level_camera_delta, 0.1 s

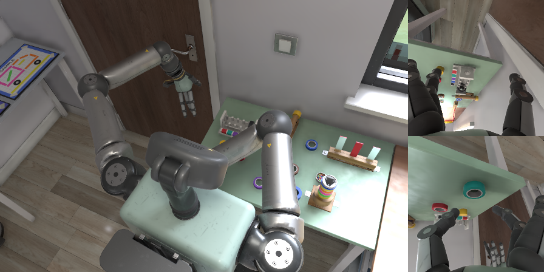R -98 1187 655, -1 79 62, -100 0 -1, 63, tips 0 -41 145, 23 102 129, 0 40 147, -23 102 129. L -150 1101 975, 34 94 1, 19 -8 98, 126, tips 0 76 145, 23 -102 129, 0 -74 147, -23 -103 129. Base. Camera 1250, -8 82 57, 99 10 0

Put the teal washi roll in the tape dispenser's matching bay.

R500506501500500500501t500500500i500500500m500500500r500500500 L500500500t500500500i500501500m500501500r500500500 B500500500
